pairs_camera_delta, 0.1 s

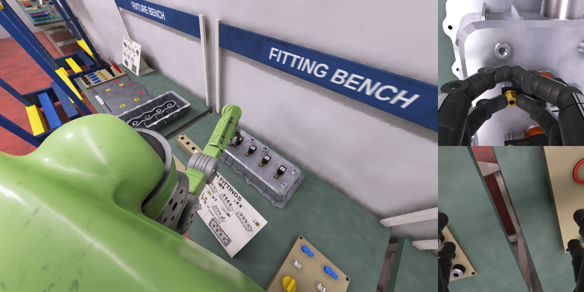R 460 614 339, 0 60 80, -45 -71 54, 126, tips 18 -74 147, 18 74 147, -18 74 147, -18 -74 147. L 84 -26 906, 10 51 85, 72 -63 29, 0, tips 19 5 145, 18 -5 145, -18 -10 145, -18 13 147. Base. Head 38 53. Camera 808, 0 -60 -80

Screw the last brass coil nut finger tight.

R: position x=+0 y=+0 z=+0 index index_x=+0 index_y=+0 index_z=+0 middle middle_x=+0 middle_y=+0 middle_z=+0 | L: position x=+0 y=+0 z=+0 rotation rx=+0.1 ry=+0.1 rz=-0.2 grip=+12 thumb thumb_x=+0 thumb_y=+10 thumb_z=+2 index index_x=+0 index_y=-11 index_z=+1 middle middle_x=+0 middle_y=-6 middle_z=+2 ring ring_x=+0 ring_y=+3 ring_z=-1 | base forward=+0 left=+0 turn_left=+0.0 | head pan=-0.1 tilt=+0.0
